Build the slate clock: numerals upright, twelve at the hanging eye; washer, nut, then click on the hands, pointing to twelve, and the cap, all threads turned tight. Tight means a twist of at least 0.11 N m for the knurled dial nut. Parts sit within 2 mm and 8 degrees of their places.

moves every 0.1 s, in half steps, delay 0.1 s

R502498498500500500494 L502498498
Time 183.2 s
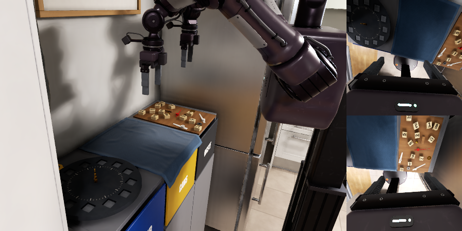C524 R519566534500600500526500596110e591487558 L487572463500600500527500596110e522491396

R504502489500492500500 L510498492500502500500
R505506476500478500485 L522500481500504500500
R506508464500462500500 L537500465500506500500e511490465
R507510456500450500492 L549498454500510500500e522480452
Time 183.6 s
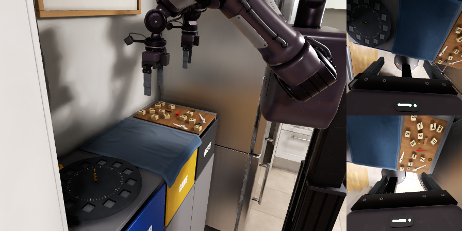C524 R519567531500600500510500599095e590486557 L491572459500600500529500596110e524490391

R510512453500444500500 L563496443500514500500e525484437
R510514455500440500492 L576498434500518500500e524496425
R513514458500440500500 L581500429500518500500e527502420
R516512460500442500492 L581498429500518498500e532506421
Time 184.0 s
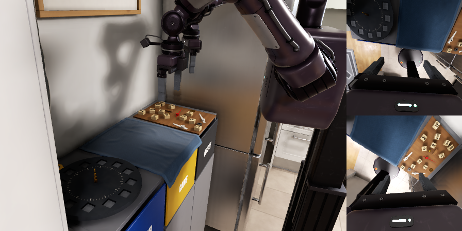C524 R521570521501600500465500594079e588485554 L507572445499600500541500591110e530488374

R518512461500442502500e489502498 L574498436500518498500e530510430
R522514462500442500492e484514510 L564498447500516498500e526512443
R526516468500442500500e486516509 L551498460500510498500
R526514470500442500491e495506503 L537500471500506500500
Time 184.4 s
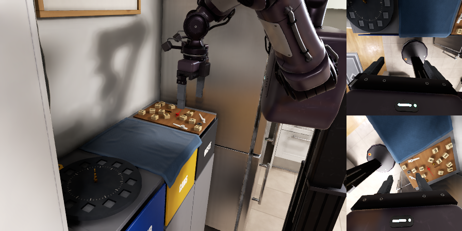C524 R525573513500600501432500573063e587486555 L519572434500600500551500586110e535490362

R530512471500442500500 L523500483
R535512472498442500492e500502502 L510498492498502498500
R535512474498442500500e499506506
R536512476500442500494e498502502 L502500502500500500500
